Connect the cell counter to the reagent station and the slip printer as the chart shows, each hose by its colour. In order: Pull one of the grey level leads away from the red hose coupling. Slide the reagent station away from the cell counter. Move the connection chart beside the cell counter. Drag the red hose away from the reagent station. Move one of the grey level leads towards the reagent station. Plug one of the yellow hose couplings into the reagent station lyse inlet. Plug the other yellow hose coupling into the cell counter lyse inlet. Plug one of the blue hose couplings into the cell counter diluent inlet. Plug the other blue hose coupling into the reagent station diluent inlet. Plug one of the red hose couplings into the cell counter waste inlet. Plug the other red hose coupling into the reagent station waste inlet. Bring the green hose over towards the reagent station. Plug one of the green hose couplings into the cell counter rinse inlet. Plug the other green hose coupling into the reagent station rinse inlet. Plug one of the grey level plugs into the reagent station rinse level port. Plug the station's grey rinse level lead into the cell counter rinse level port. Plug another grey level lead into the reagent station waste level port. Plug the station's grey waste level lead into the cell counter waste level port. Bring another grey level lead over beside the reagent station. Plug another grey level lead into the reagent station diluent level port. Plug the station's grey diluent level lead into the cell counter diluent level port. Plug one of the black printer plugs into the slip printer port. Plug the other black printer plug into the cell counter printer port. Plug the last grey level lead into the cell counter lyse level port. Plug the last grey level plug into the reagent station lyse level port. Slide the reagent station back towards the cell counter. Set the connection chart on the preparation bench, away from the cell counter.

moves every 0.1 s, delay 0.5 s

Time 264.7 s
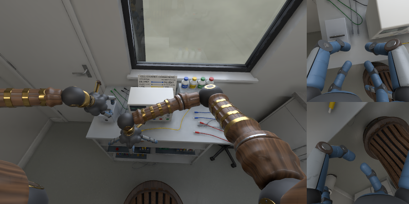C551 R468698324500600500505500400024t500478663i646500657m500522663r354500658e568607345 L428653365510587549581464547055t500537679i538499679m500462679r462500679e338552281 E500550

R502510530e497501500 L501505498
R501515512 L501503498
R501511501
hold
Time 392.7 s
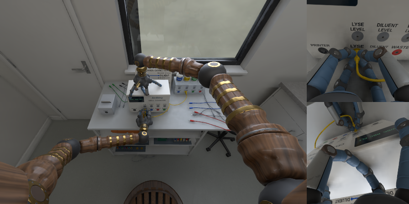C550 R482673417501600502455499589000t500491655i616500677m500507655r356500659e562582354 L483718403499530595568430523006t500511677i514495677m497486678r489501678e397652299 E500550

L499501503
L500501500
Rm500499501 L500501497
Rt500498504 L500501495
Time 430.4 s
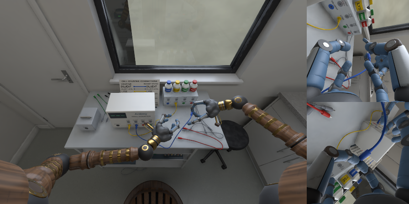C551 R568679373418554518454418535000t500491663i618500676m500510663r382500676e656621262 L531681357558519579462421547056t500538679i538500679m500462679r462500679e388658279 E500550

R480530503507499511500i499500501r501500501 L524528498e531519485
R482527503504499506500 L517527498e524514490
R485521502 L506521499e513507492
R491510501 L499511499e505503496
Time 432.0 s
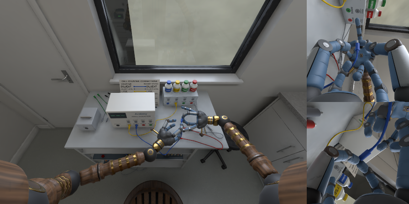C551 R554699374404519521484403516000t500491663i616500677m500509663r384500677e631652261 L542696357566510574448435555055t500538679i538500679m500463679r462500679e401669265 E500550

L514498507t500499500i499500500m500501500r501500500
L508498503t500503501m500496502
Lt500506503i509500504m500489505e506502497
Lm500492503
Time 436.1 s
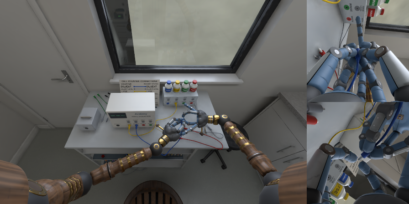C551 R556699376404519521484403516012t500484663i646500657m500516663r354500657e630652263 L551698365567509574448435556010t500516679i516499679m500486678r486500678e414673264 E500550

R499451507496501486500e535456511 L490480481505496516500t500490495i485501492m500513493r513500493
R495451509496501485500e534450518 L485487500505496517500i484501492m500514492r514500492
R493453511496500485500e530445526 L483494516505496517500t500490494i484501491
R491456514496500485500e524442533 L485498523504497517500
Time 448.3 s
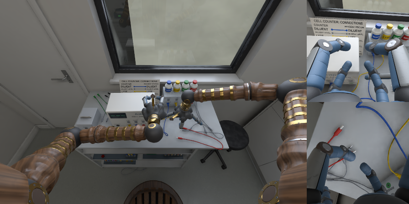C551 R550703368500600499516501599022t500479663i646500657m500521663r354500657e631581327 L501651372500539592567431530056t500538679i538500679m499462679r462500679e400645309 E500550

B496500500
B483501500
R499499498 B467502500
B456503500
B454504500
B462503500
B477502500
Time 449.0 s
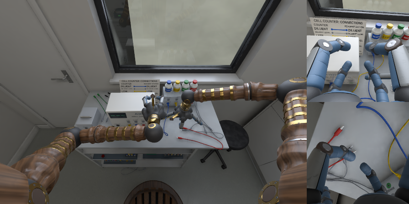C551 R550703366500600499516501599022t500479663i646500657m500521663r354500657e631581324 L501651371500540592567432530056t500538679i538500679m499462679r462500679e399644307 E500550

hold
hold
hold
hold
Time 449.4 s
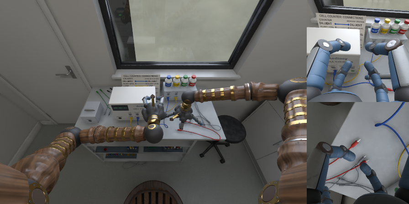C550 R551702368500600500516500599022t500479663i646500657m500521663r354500657e632581329 L501649372500538592567431529056t500538679i538500679m499462679r462500679e400645312 E500550

hold
hold
hold
hold
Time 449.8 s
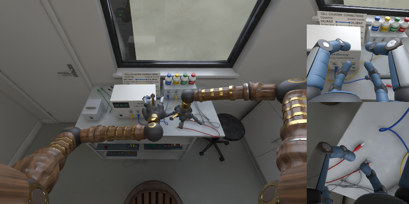C551 R550704368500600499516501599022t500479663i646500657m500521663r354500657e631582326 L501652373500540592567432530056t500538679i538500679m499462679r462500679e399644308 E500550

hold
hold
R497508501500497500500t500499500m500501500
R495518502500493500500
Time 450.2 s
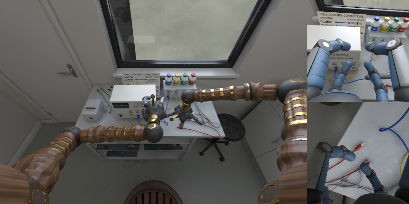C551 R550702368500600500516500599022t500479663i646500657m500521663r354500657e632581327 L501650372500539592567431529056t500538679i538500679m499462679r462500679e399645310 E500550

R494526504501489500500
R493530506501486500500e483517509
R494535506501485500500e482518509
R495535504501487500500e484521506
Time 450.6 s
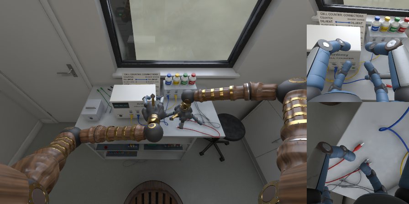C551 R550703368500600499515501599022t500479663i646500657m500521663r354500657e631582326 L501651372500539592567431530056t500538679i538500679m499462679r462500679e399645309 E500550

R498529501500493500500e489520502
R499520500e493514500
R500510498501500500500
hold
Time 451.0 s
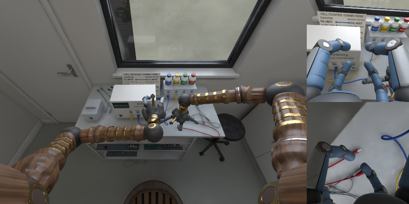C551 R548718371500600500494500600024t500478663i646500657m500522663r354500657e624590330 L501651372500539592567431530056t500538679i538500679m499462679r462500679e399645309 E500550

R499499499
hold
Rt500503500m500497500
Rt500505500m500495500
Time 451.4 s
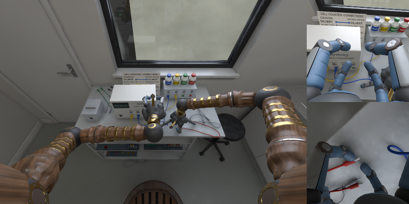C551 R547728371500600499488501599024t500478663i646500657m500522663r354500657e621596330 L501651372500539592567431529056t500538679i538500679m499462679r462500679e399645309 E500550

Rm500495500
Rt500505500m500495500
Rt500505500m500495500
Rt500505500m500495500
Rt500505500m500495500
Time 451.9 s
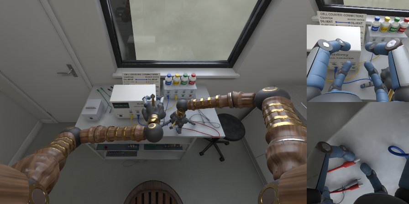C551 R547728371500600500488500599022t500479663i646500657m500521663r354500657e621596330 L501651372500539592567431530056t500538679i538500679m499462679r462500679e399645309 E500550

Rt500505500m500494500
Rt500505500m500494500
Rt500500499m500499499
Rt500505495i498500502m500491492r502500502
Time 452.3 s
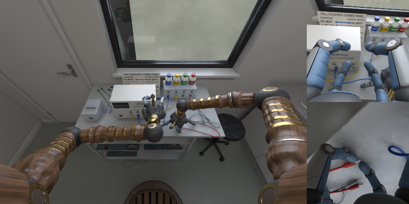C551 R547728371500600500488500599010t500486663i646500657m500515663r354500657e621596330 L501651372500539592567431529056t500538679i538500679m499462679r462500679e399645309 E500550

Rt500504496i496500504m500492493r504500504
Rt500503498i495500504m500495497r505500504
Rt500503498i494500505m500495497
Rt500504497i492500506r505500504
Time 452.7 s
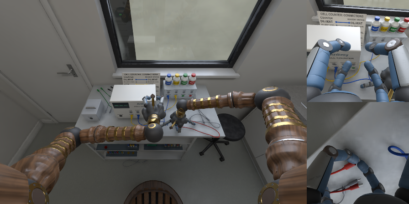C551 R547728371500600500488500599001t500490664i646500657m500511665r354500657e621596330 L501651372500539592567431529056t500538679i538500679m499462679r462500679e399645309 E500550

Rt500505497i493500505m500494496r508500506
Ri492500506m500493495
R500498499t500506496i492500505m500492494r508500506
R500495499i492500505m500491493r508500505
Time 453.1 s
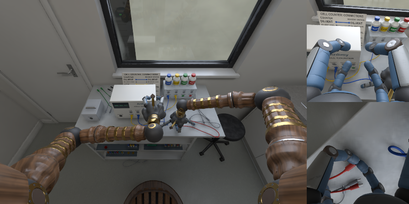C551 R547728371500600500488500599000t500490662i643500660m500509662r357500661e621596330 L501651372500539592567431529056t500538679i538500679m499462679r462500679e399645309 E500550

R500491499t500507495i492500505m500490493
R499487499t500507494i493500504m500489492
R499482499i493500504m500490492r505500503
R500479499i493500504r507500504
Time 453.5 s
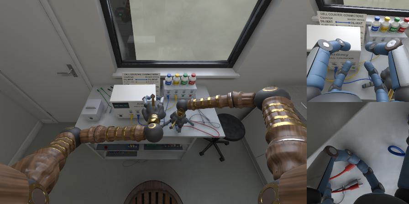C551 R547728371500600500488500599000t500491662i634500667m500509663r365500667e621596330 L501651372500539592567431529056t500538679i538500679m499462679r462500679e399645309 E500550

R499486499i494500503r507500504e501491502
R499495499i495500502r505500503e497497503
Ri496500502r504500502e497500502
hold
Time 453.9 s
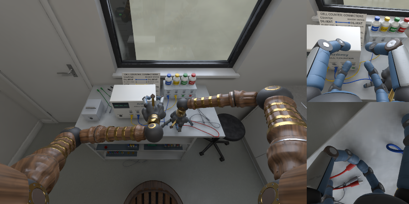C551 R547724371500600500488500599000t500491663i625500672m500509663r373500671e623593330 L501651372500539592567431529056t500538679i538500679m499462679r462500679e399645309 E500550

R499497499t500508494m500489492
R499486499t500508493m500488491r502500500
R499475499500500501500m500487490
R500468500499503504500r502500501e512484495
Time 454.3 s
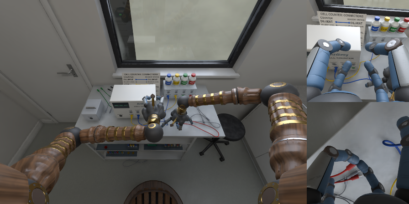C551 R547719371500600500488500599000t500491663i618500676m500509663r380500675e624590331 L501651372500539592567431529056t500538679i538500679m499462679r462500679e399644309 E500550

R502466502498507507500t500509492m500485488e517486490
R503470504498511510500t500511491m500483486e521494484
R503476505497513512500t500513489m500480483r501500500e523501480
R503480506496513512500t500514488m500479481
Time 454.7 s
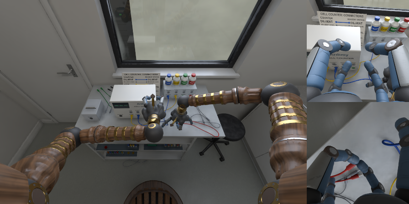C551 R547715371500600500488500599000t500491663i616500677m500509663r383500677e626587330 L501651372500539592567431530056t500538679i538500679m499462679r462500679e399645309 E500550

R503482507496513512500i501500499m500478481r499500499
R502483507495512513500t500515487i502500499m500477480r497500499
R502484507494512513500i503500499m500477479r497500499 L500501498500500499500
R503485507494513512500t500516486m500476478 L505508497502499494500
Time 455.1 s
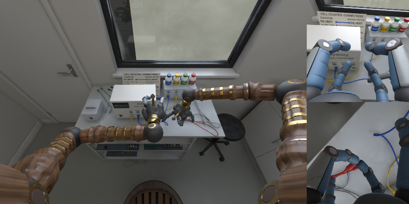C551 R548702373488599498500502600000t500491663i616500677m500509663r384500677e635583323 L501651372500539592567431529056t500538679i538500679m499462679r462500679e399645309 E500550

R503486506494512512500m500475477 L510515497503499488500
R502486507493512512500t500517485m500475476 L512518497504499485500
R502487507492511512500e504515489 L512518497504499483500
R503488507491511512500i498500500m500475477r501500500 L511518497504499482500
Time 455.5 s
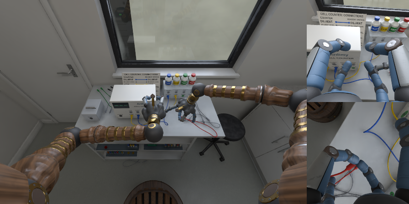C551 R548694376469595495518511598000t500491663i617500676m500509663r383500676e643587314 L501651372500539592566431529056t500538679i538500679m499462679r462500679e399645309 E500550

R502487508491511512500t500516486i498500501m500476478r503500501 L510518497504499482500
R502487507491510511500t500513489i497500501m500480483r504500501 L510516497503500482500e499512481
R502488507490510511500t500515487i497500501m500477480r503500501 L510515497503500482500
R501488508490510512500t500513488m500480482 L509515497503500482500
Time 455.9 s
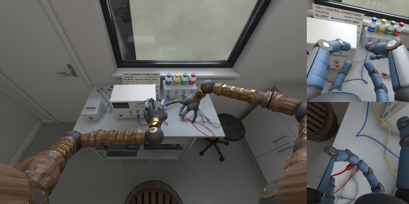C551 R549688380451587493533526591000t500491663i619500676m500509663r382500676e647594307 L506657372505535594552419527056t500538679i538500679m499462679r462500679e400651302 E500550

R501489508489509512500t500512490m500482485 L509515497503501483500
R500489509489508511500t500513488m500480482 L509515498503501483500
R497490510488508511500t500512490m500482485 L509515498502501482500
R493494510488508511500t500513488m500480482 L509514497502501482500
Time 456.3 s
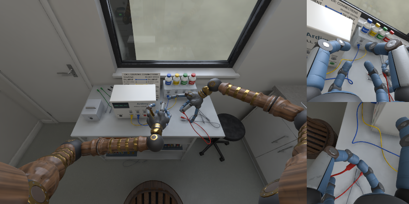C551 R550682383436576490541545580000t500491663i617500677m500509663r384500677e647601303 L511665371512527596528407523056t500538679i538500679m499462679r462500679e399656293 E500550

R490501508488507511500t500512490m500482485e484518508 L508514497502501482500e504508486
R489507505487507511500t500513488m500480482 L508515498502502482500e504508486
R489511502487507511500t500515487i501500500m500477480 L509515498502502482500
R488514500487506511500t500517485m500475476r500499500 L509516497501502482500
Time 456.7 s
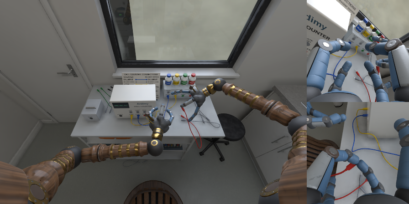C551 R550677388422562488541564565000t500491663i614500677m500509663r385500677e644608303 L516671371518519597502402519056t500538679i538500679m499462679r462500679e400660288 E500550

R488515499487505511500t500518483m500473473 L510516497501502482500
R487516497486504511500t500515487i498500501m500477479r501500501 L510517498502503482500
R487518497486504510500t500512490i495500502m500481484r505500502 L510519498502503483500
R484522497487503510500t500509493m500486489r504500502e466531504 L510521498501503483500
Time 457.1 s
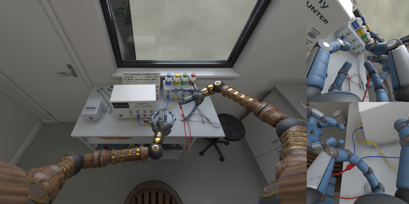C551 R546678391412545487535582546000t500491663i614500677m500509663r385501677e638617304 L520678370524510597475404516056t500538679i538500679m499462679r462500679e402663282 E500550

R483524497489502509500i499500500r502499501e462532503 L510523497500504483500
R482523495494501505500t500510492i502500499m500485488r499499500e468525503 L506524498500503488500
R485519496498501501500t500509493m500486489e479514503 L502522498500502494500
R491511497t500510491i503500499m500484487r498500499e488506503 L500512498
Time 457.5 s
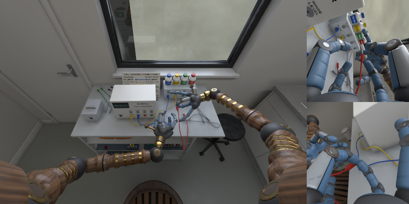C551 R541684391405527486523594524000t500491663i615500678m500509663r385500677e628628306 L525685370529500596451414515056t500538679i538500679m499462679r462500679e406666279 E500550

R497502499t500509493m500486489e495501503
Rt500509492 L499500499
hold
hold
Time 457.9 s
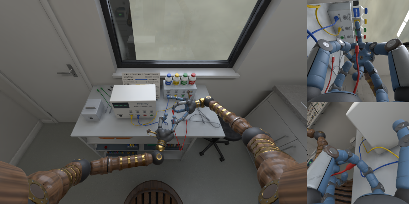C551 R534694389402514486513599511000t500491663i613500678m500509663r387500678e616639306 L529695369532493594435426516056t500538679i538500679m499462679r462500679e411668277 E500550

hold
L502499509501502500500t500497500i496500500m501504500r503500500
L506499520502504500500t500492500i490500500m501510500r509500500
L508498524502503500500t500498499i496500498m500505498r504500498e509500508
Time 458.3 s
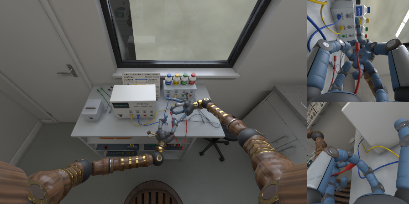C551 R533696389402515486513598511000t500491663i615500677m500509663r386501677e615640306 L529697369532493594434426517056t500538679i538500679m499462679r462500679e411668277 E500550

L508497522501502500500t500488495i482500492m500518492r518500492
L505498512t500497500i496500500m500504500r503500500
L500498503t500499502i499500502m500501502r500500502
Lt500501503i503500504m500497504r496500504
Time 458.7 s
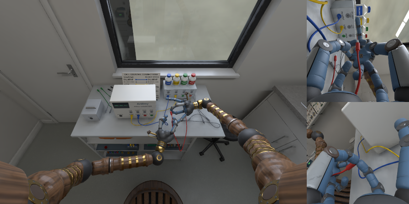C551 R533696390402515486514598511000t500491663i615500677m500509663r386501677e615640306 L531697372534492594435426517053t500536679i537500679m500463679r463500679e413668280 E500550

Lt500499500i498500499m500502499r501500500
Lt500486493i480500490m500520490r519500491
Lt500498500i500499500m500500501r501500500
L500499499t500495498i494500497m500506497r506500497
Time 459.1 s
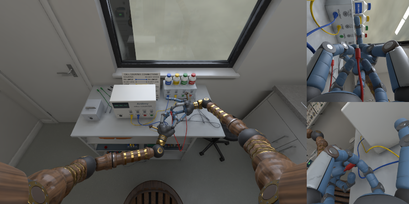C551 R533696389402515486514598511000t500491663i615500677m500509663r386501677e615640305 L534697379537491593435426518033t500528677i525500676m500475676r474500676e415668281 E500550

Lt500490495i486500492m500515491r514500492
Lt500503502i506500503m500494502r495500503
Lm500489505
Lt500511506i516500508m500484508r486499508
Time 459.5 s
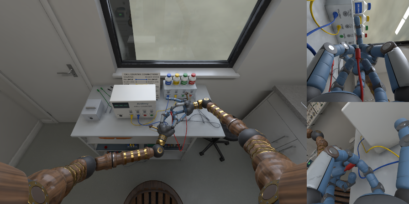C551 R533696389402515486514598511000t500491663i615500677m500509663r386501677e616640306 L533697380537491593435426518021t500522675i518500674m500482674r480500674e415668281 E500550

Lt500504502i508500503m500492503r493500503
Li502500501m500498501r498500501
Lt500494500i495500500m500506500r506500500
L500500498m500506500
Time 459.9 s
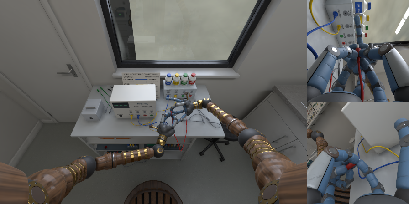C551 R533696389402515486514598511000t500491663i615500677m500509663r385501677e616640306 L534697379537491593435426518016t500520675i516500674m500484674r482500674e415668281 E500550

L500500497500501500500t500494500i494500500m500506500r506500500
Lt500494499i494500499m500506499r507500499
Lt500495500i494500500m500506500r507500500
Lt500495500i494500500m500506500r506500500
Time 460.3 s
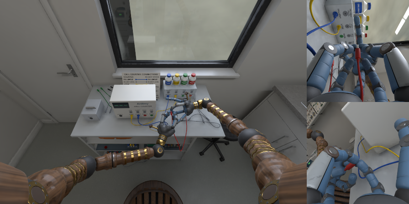C551 R533696389402515486514598511000t500491663i615500677m500509663r385501677e616640306 L534697380537491593435426518035t500527679i528500679m500472679r472500679e415668281 E500550

Lt500501500i495500500m500505500r506500499
Rt500510491m500484487 Li494500499m500506499r507500499
Rt500509493i503500498m500486489r496499498 Li499500499m500506499r502500499
Rt500502496i515500492m500494494r485499493 Lt500497499i496500498m500504498r505500498
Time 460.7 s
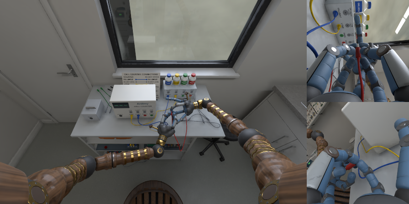C551 R533696389402515486514598511000t500491663i615500677m500509663r385501677e616640306 L534697379537491592436426519019t500519679i521500679m500480679r480500679e415667281 E500550

Rt500495499i522500487m500504498r478499488 Lt500492497i490499495m500509495r510500494
R499499499t500493500i526500483m500507500r473500482 Lt500489495i485499492m500513491r516499491
Rt500493501i518500487m500508501r480500484 Lt500489495i484500491m500514491r516499490
Rt500496501i511500491r488500490
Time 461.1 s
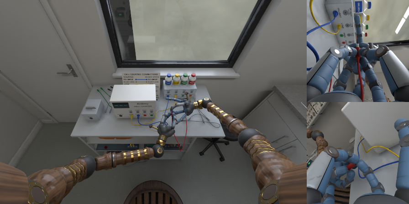C551 R533696389402515486514598511000t500491663i615500677m500509663r385501677e615640306 L534697379538491592436426519014t500519679i516500680m500485680r484500680e415667281 E500550

Rt500499500m500502500r495500496
Lm499514492
Rr501500501
R498499500
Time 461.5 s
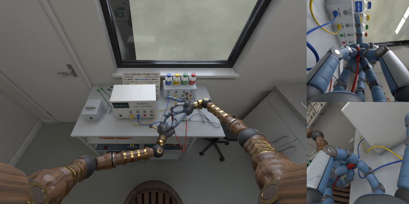C551 R533696390402515486514598511007t500486663i639500663m500513662r362500664e615640306 L534697379537491592436426519010t500516678i515500679m500487678r486501679e415667281 E500550

R499498503
R501497507
R507496508
R517496505
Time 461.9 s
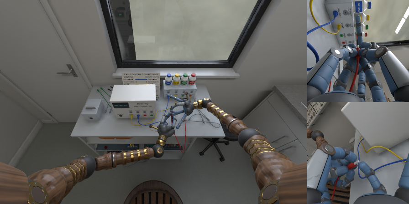C551 R533696390402515486514598511013t500483663i646500657m500516663r353500656e615640306 L534697379537491592436426519009t500516679i515500679m501487678r486500679e415667281 E500550

R520487504501500497500 L493498497500499503500
R516473504503499491500e526478498 L483497494500498509500
R504463503505499486500e535471497 L475495492500497514500
R488462502505499483500e531469500 L472495491500496517500
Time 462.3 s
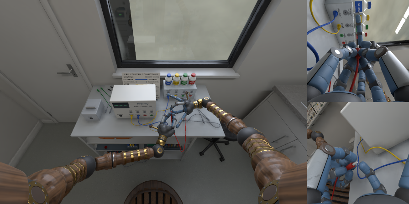C551 R533695392402515486513598511013t500483663i646500657m500516663r354500658e614638309 L534697379537491592436426519009t500516679i515500679m501487678r486500679e415667281 E500550

R476466501505499483500e523468506 L472496491499496518500
R473471501505499484500e516466513 L474497493499496518500
R472475502505499484500 L476498495499497518500
R472477502505498483500 L477498495499497519500
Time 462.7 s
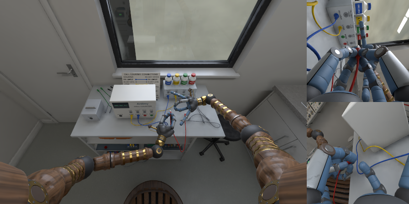C551 R541688394404524486522597514013t500483663i646500657m500516663r354500658e624631307 L529697377536495593442420518009t500516679i515500679m501487678r486500679e408666280 E500550

R472479502505498483500 L478498496499497519500
R471480501505498484500 L477499498498498518500
R471481501505498484500e487452532 L478499499498498518500
R471482502505498483500e481451533 L478500499498498519500
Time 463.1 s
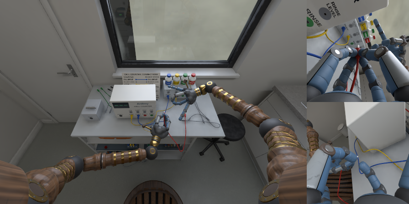C551 R532675396413548487545587521013t500483663i646500657m500516663r354500658e633616312 L518696375531505595465408516009t500516679i515500679m501487678r486500679e398662281 E500550

R471482502505498483500e475451533 L479500500498498519500
R470483502504498483500 L479501501497499518500
R470483502504497483500 L479501501497499518500
R469483502504497483500 L478502502497499519500e492489509
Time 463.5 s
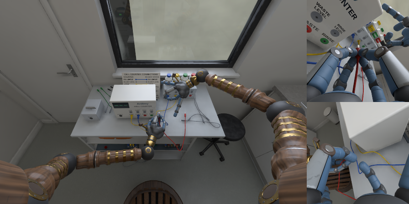C551 R520667397429569489564571529013t500483663i646500657m500516663r354500658e631596323 L508696373525516596491402518009t500516679i515500679m501487678r486500679e391657283 E500550

R469484502504497483500 L478503502497500518500
R467486502504497483500 L477505503497500518500
R464489502503497483500e437472523 L479509503496500518500
R462494503503497483500e431477520 L480514503496500518500
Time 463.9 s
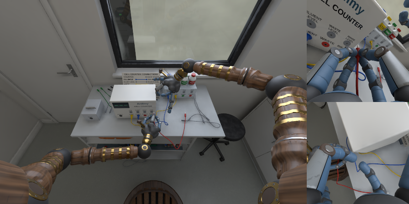C551 R508661398449586492579550535013t500483663i646500657m500516663r354500658e618575337 L498697374517525595519404522009t500516679i515500679m501487678r486500679e387652288 E500550

R464506503504497483500e430490516 L485521503496501518500
R470523501503497483500e433504511 L491529502496501517500
R481531500502498488500e448513507 L497532501497500512500
R493528499502499494500 L500529500498500505500
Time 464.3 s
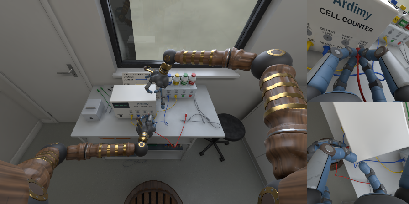C551 R495655400473596495587527541013t500483663i646500657m500516663r354500658e595560347 L489699375509534594545415526009t500516679i515500679m501487678r486500679e383647292 E500550

R502518499 L502520499
R503507498 L502508499
R502501498
L500499499500500500500
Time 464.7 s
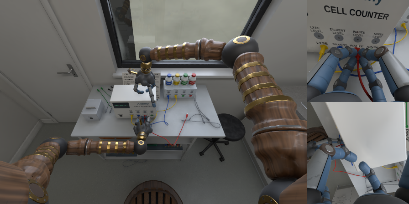C551 R482661401497600498589503546013t500483663i646500657m500516663r354500658e569559352 L483710376501540592565430530009t500516679i515500679m501487678r486500679e387647296 E500550

hold
hold
hold
R502499499 L502499499
